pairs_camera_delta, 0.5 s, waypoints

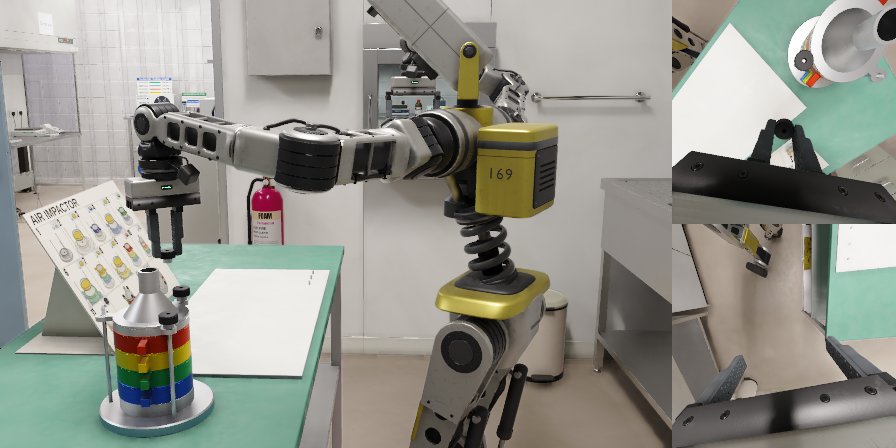R 201 -264 1803, 1 98 21, -100 2 -7, 110. L -281 41 1142, 2 98 21, -86 12 -49, 24. Base. Camera 496, -1 -98 -21

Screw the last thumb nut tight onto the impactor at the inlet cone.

R: position x=+0 y=+0 z=+0 | L: position x=-58 y=+15 z=-121 rotation rx=-0.6 ry=-33.5 rz=-7.0 grip=-11 | base forward=+0 left=+0 turn_left=+0.0
